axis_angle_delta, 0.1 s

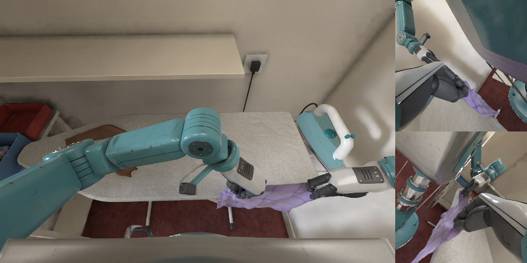R 233 -291 1035, 4 24 -97, 9 97 24, 0, tips 15 41 125, 22 49 125, 4 48 126. L 236 -104 1035, 1 0 -100, 29 96 0, 0, tips 14 -41 124, 21 -48 125, 6 -48 126. Base. Head 0 54. Camera 105 0 1478, 58 0 -81, 0 -100 0

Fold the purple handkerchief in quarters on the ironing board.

right position: 1.0 -0.1 -2.1; rotation: -0.52 -0.80 0.28 1.0; thumb: 0.5 3.4 -1.7; index: -0.4 -2.1 -1.2; middle: 0.1 -1.2 -0.7
left position: 1.0 0.0 -2.1; rotation: 0.02 -1.00 -0.08 1.0; thumb: 0.5 -3.0 -1.5; index: -0.4 2.2 -1.2; middle: 0.0 1.2 -0.7
